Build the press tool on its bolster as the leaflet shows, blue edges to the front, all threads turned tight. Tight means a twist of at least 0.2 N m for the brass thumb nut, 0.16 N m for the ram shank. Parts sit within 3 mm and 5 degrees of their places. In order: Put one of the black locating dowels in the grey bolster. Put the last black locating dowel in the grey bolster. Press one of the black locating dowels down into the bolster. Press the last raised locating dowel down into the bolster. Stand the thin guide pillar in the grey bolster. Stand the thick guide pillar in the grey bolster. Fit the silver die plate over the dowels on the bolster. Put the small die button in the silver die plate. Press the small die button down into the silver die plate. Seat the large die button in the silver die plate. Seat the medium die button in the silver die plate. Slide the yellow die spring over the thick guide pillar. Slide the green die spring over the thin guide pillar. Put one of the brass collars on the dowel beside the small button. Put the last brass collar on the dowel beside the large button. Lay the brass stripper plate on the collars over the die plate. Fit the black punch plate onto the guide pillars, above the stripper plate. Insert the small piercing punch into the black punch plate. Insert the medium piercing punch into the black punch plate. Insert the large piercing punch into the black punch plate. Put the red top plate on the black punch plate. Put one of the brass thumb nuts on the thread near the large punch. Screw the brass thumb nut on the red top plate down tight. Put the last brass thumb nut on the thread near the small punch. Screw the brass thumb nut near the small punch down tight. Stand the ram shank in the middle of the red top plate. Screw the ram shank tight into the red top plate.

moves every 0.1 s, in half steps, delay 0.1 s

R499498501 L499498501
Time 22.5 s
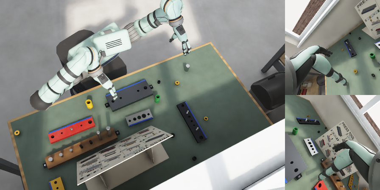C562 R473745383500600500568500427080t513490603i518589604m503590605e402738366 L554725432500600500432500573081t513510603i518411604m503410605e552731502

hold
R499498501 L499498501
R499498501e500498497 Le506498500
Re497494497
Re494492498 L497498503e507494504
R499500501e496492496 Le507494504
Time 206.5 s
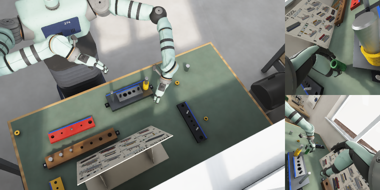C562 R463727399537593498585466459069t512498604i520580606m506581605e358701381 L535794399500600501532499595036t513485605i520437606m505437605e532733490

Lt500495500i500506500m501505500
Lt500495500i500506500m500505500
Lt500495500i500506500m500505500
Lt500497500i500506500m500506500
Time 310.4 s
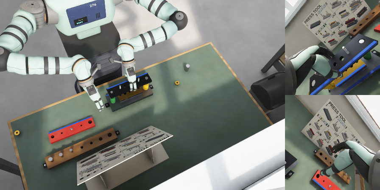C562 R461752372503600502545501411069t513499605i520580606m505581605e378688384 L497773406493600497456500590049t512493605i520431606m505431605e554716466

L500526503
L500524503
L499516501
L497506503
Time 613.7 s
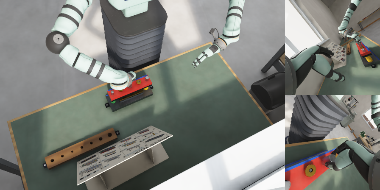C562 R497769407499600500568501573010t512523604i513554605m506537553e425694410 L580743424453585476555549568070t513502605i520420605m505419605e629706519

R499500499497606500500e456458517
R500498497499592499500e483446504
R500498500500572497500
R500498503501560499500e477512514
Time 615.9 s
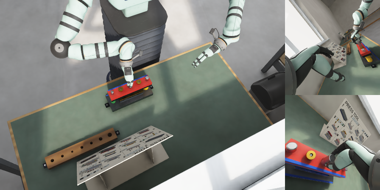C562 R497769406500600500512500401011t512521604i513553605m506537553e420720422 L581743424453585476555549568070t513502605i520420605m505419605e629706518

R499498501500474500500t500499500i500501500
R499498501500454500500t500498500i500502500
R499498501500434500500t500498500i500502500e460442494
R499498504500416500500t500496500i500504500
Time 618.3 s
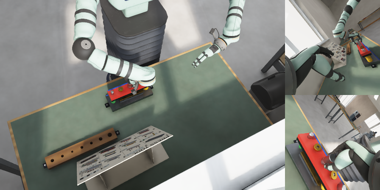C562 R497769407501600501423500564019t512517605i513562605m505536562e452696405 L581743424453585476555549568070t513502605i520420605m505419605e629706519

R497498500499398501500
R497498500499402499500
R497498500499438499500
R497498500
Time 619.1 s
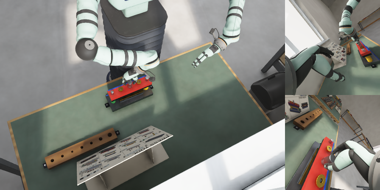C562 R497769406500600501402500481019t512517605i513562605m505536562e454698405 L581743424453585476555549568070t513502605i520420605m505419605e629706519

R497496503t500506500i500496500
hold
Rt500505500i500496500
Rt500500499i500496500
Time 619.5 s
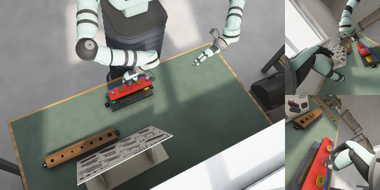C562 R497769406500600501402500481014t513521605i513559605m505536562e454698405 L581743424453585476555549568070t513502605i520420605m505419605e629706519

Ri500496500
Rt500499500i500496500
Rt500502500i500498500
Rt501509498i501493498m500500499
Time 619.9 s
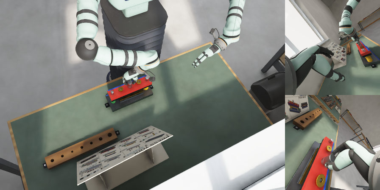C562 R497769406500600501402500482013t512520604i513556605m505536562e454698405 L581743424453585476555549568070t513502605i520420605m505419605e629706519

Rt501515496i502487496m500500497
R499498501500502500500t501517495i502485495
R499498501500524500500i502485495m500500497
R497498503500552500500m500500497
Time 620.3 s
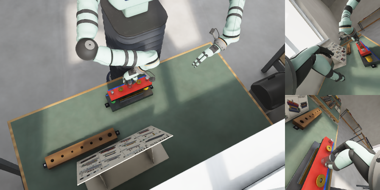C562 R497769406500600501401500485010t513522604i513554605m505536559e454698405 L581743424453585476555549568070t513502605i520420605m505419605e629706519

R497498503500578500500t502516496
R497498503500596500500m500500497
R499498504500604500500
R499498504500608500500
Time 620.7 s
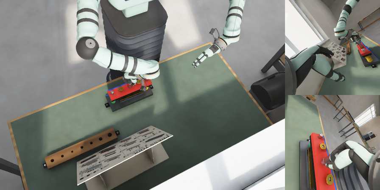C562 R497769407500600501407500537010t512523604i513554605m505536556e455695405 L581743424453585476555549568070t513502605i520420605m505419605e629706519

R499498504500606500500m500500498
R500498503500606500500
R500498503500606500500
R500498503500606500500m500501499
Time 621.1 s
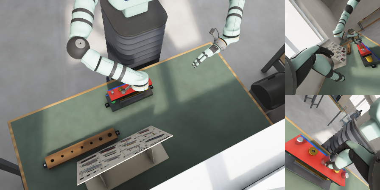C562 R497769407500600500475500597010t512523604i513554605m505536554e446695405 L581743424453585476555549568070t513502605i520420605m505419605e629706519

R500498503500606500500
R501498501500606500500
R501498501499606499500e424484523
R501498501499606499500
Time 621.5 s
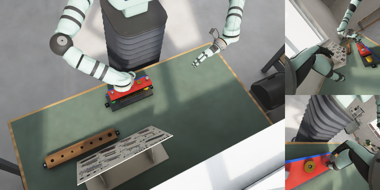C562 R497769407499600500554500584010t512523604i513554605m505537553e429695409 L580743424453585476555549568070t513502605i520420605m505419605e629706519

R500498500499606499500
R500500497497604500500e460458515
R500500497499588499500e487448502
R500498500501570499500e492476503
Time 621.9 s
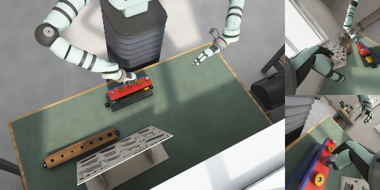C562 R497769406498600500596502528010t512523604i513555605m505537553e416688413 L581743424453585476555549568070t513502605i520420605m505419605e629706519

R500498503501562499500e473528519
R500500503500568500500e457570534
R499500501499588501500
R499498499497604500500
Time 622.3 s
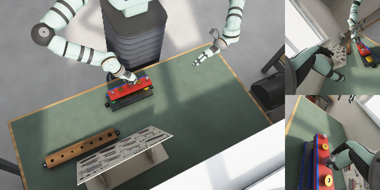C562 R497770407499600502595502467010t511523604i513554605m505537553e410691417 L581743423453585477555549568070t513502605i520420605m505419605e629706518

R500498497496610499500
R499498499497610500500
R497498497499610501500t503516495
R499498499497588503500
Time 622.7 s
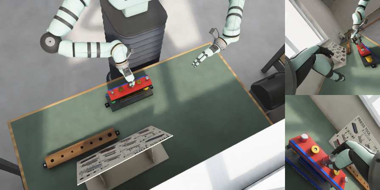C562 R497769406500600502540501408010t512523604i513554605m505537553e412710421 L581743424453585476555549568070t513502605i520420605m505419605e629706519

R499498499496544502500
hold
hold
hold
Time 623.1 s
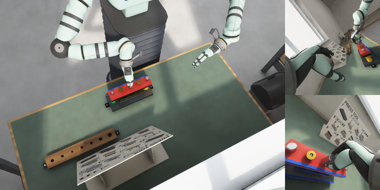C562 R497769406501600500511500401011t512522604i513553605m505537553e420720422 L581743424453585476555549568070t513502605i520420605m505419605e629706518

hold
hold
R499498501500496503500t502509498i501493498
R497498500500492503500t501500500i500500501
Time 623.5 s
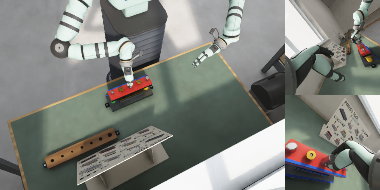C562 R497769406501600500511500401011t512522604i513553605m505537553e420720422 L581743424453585476555549568070t513502605i520420605m505419605e629706518

R497498500501484501500t500499500i500501500
R499498501500472500500t500499500i500501500
R499498501500454500500t499499500i500502500
R499498501500434500500t499498500i500503500e461442495
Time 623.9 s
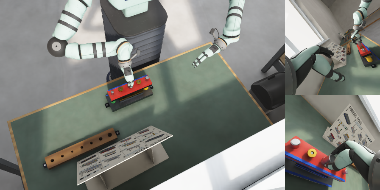C562 R497769406500600500523500403014t513520605i513555605m505537553e417717422 L581743424453585476555549568070t513502605i520420605m505419605e629706518

R500498503500416500500t499497500i500505500m500499503
R499498504501402501500m500500505
R499498504503396500500t500499500i500503500m500500506
R502496504503398497500i500502500m500500505
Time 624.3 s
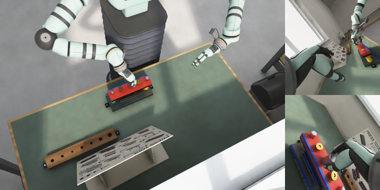C562 R497770407498600500581502442019t512517605i513560605m505537557e409703421 L580743424453585476555549568070t513502605i520420605m505419605e629706519

R501496501501414499500m500500504e529416464
R500496500501428499500m500500502
R499496499500434500500m500500502e535460475
R500496497500424500500e518522492
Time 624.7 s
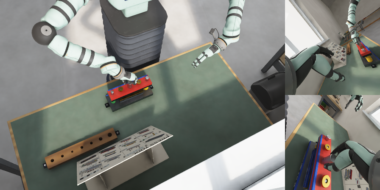C562 R497770406499600500600501501020t512517605i513562605m505537561e414686414 L581743424453585477555549568070t513502605i520420605m505419605e629706518

R500496503503408500500
R499494507503398497500
R500494506501396499500
R499496504500396500500
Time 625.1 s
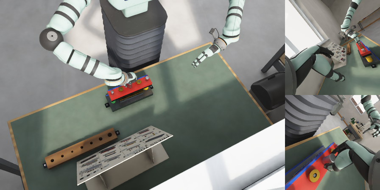C562 R497770407500600500582500558020t512517605i513562605m505537562e419693412 L580743424453585476555549568070t513502605i520420605m505419605e629706519

R500498503500396500500e579512474
R500498503500396500500
R499496504499398501500
R497496503499398501500
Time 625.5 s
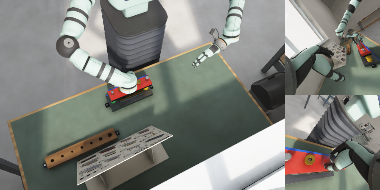C562 R497770407501600501515499599020t512517605i513562605m505537562e435697407 L581743424453585477555549568070t513502605i520420605m505419605e629706519

R496498502499396501500
R497496500497396500500e565492493
R497498500496396502500
R497498500496398502500
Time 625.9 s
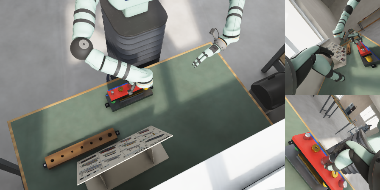C562 R497769407501600501433500574020t512517605i513562605m505537562e449696405 L581743424453585476555549568070t513502605i520420605m505419605e629706519

R499498499499398501500e530494500
R497498500499398501500
R497496500497402500500
R497496500499434499500
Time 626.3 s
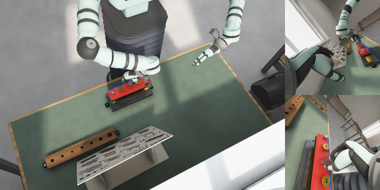C562 R497770407500600501400500505020t512517605i513562605m505537562e455696405 L581743424453585476555549568070t513502605i520420605m505419605e629706519

R497498500500474500500
hold
hold
Rt501503500i500498500
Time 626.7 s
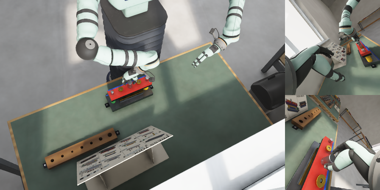C562 R497770406500600501401500484020t512517605i513562605m505537562e455697405 L581743424453585476555549568070t513502605i520420605m505419605e629706519

Rt501506500i500495500
Rt500506500
Rt500505500i500495500
Rt500500499i500495500
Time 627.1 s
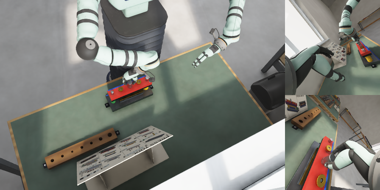C562 R497770407500600501401500484013t513521605i513558605m505537562e455697405 L581743424453585476555549568070t513502605i520420605m505419605e629706519

Ri500495500
Rt500503499i500498499
Rt501510498i501493498m500500499
R499496501t501516496i502488496m500500497
Rt501519495i502485495
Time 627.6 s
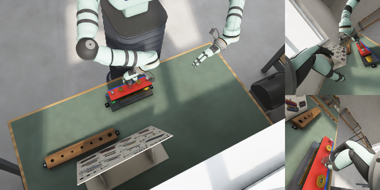C562 R497770406500600501401500484012t513521604i513554605m505537562e455697405 L581743424453585476555549568070t513502605i520420605m505419605e629706519

R499496501500502500500m500500497
R499496501500522500500t501517495m500500497
R496498502499548499500
R497498503499576499500m500500497
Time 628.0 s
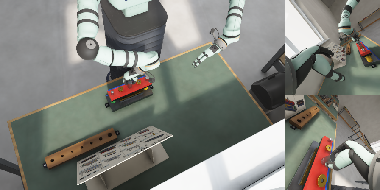C562 R497770407499600501401500487010t513523604i513554605m505537559e455696405 L581743424453585476555549568070t513502605i520420605m505419605e629706519

R497496503500596500500
R497496503500604500500
R497498503500606500500m500500498
R499498504500606500500
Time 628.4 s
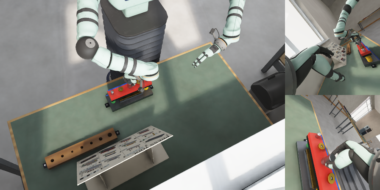C562 R497770407500600500412500547010t512523604i513554605m505537555e454694405 L581743424453585476555549568070t513502605i520420605m505419605e629706519

R499496504500604500500
R499498504500604500500m500501499
R500498503500606500500
R500496503499606499500
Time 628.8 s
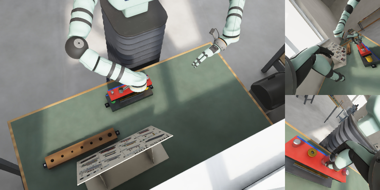C562 R497770407499600500485500599010t512523604i513554605m505537554e442695405 L581743424453585476555549568070t513502605i520420605m505419605e629706519

R500496503499604499500
R500498503500604497500e424486523
R501498501499606499500
R500498500500606500500
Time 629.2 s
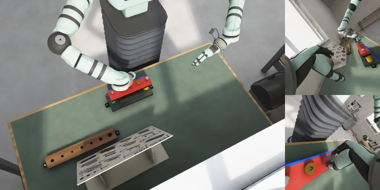C562 R497770407499600500562500579010t512523604i513554605m505538553e425693410 L580743424453585476555549568070t513502605i520420605m505419605e629706519

R499498499497604500500
R500498500497590500500e487446502
R500498503500570497500
R500498503501558499500e473518516
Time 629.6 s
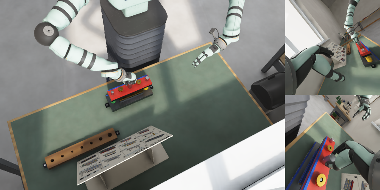C562 R497770407498600500599502513010t512523604i513555605m505538553e416685413 L581743424453585476555549568070t513502605i520420605m505419605e629706519

R502498504500562500500e454572534
R499498501499582501500
R497498500497602500500t504517495
R499498499497610500500
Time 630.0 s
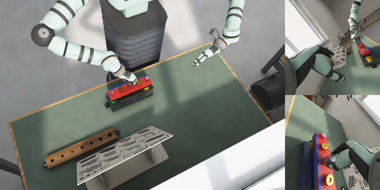C562 R497770407499600502592502462010t511523604i513555605m505538553e409695418 L580743423453585477555549568070t513502605i520420605m505419605e629706519

R499498499497610500500
R499498499496608502500
R497498497497594503500t506516496
R499496501499552501500
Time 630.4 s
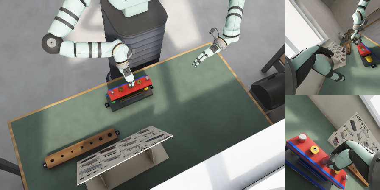C562 R497770406500600501534501406010t509523604i513554605m505538553e415714421 L581743424453585476555549568070t513502605i520420605m505419605e629706518

R502496504499516501500t510516495
hold
hold
hold
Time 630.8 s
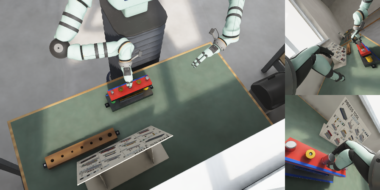C562 R497770406501600501511501401009t508524604i513553605m505538553e419720422 L580743424453585477555549568070t513502605i520420605m505419605e629706518

Rt511516496
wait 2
Rt506508498i501493498
Rt500500499i500500501
Rt500499500i500501500
Rt500499500i500501500
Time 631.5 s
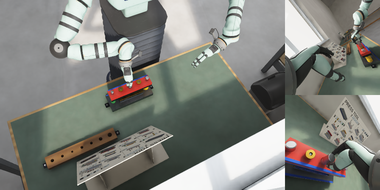C562 R497770406501600500511500401011t507522604i513554606m505538553e420720422 L580743424453585476555549568070t513502605i520420605m505419605e629706518

Rt501499500i500502499
Rt501498500i500502500
Rt503495500i500506500m500499503
Rt504496500m500499506
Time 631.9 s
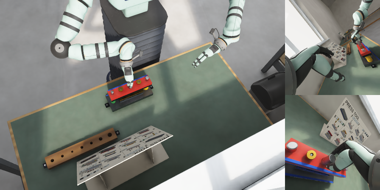C562 R497770406500600501511501401015t508520604i513557605m505538553e420720422 L581743424453585476555549568070t513502605i520420605m505419605e629706519

Rm500499506
Rm500500505
R500498500499494504500t501500500m500500504
R501498501497484513500
